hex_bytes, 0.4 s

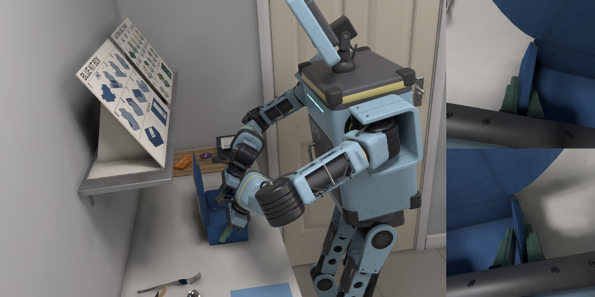R -114 845 1342, -58 81 -4, -7 0 100, 17. L -98 861 1126, -56 83 -4, -7 0 100, 9. Base. Camera 1759, -5 43 90, 99 11 0

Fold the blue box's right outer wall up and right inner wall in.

79183E8A8800800800ED1800800800800800800F04800800800
